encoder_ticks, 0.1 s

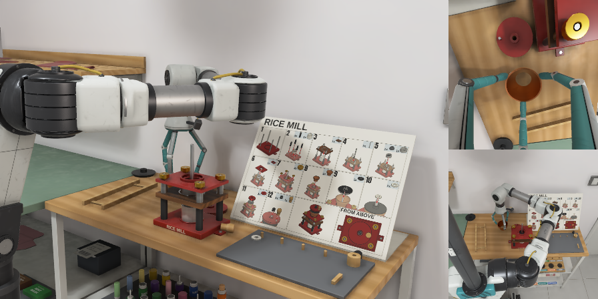R joints 92 36 -87 90 -91 93 98, 553 -98 75, 0 0 -100, -71 70 0, 78, tips 0 -45 199, 40 23 199, -39 22 199. Torso joints 327. Base. Camera -531 -906 471, 83 50 -22, 52 -85 2
3100,2456,1060,3071,1013,3103,3167,78,0,-45,199,40,23,199,-39,22,199,327,0,0,2048

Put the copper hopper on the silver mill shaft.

3152,2502,1086,3121,1062,3159,3165,64,0,-37,199,29,16,198,-28,16,198,327,0,0,2048
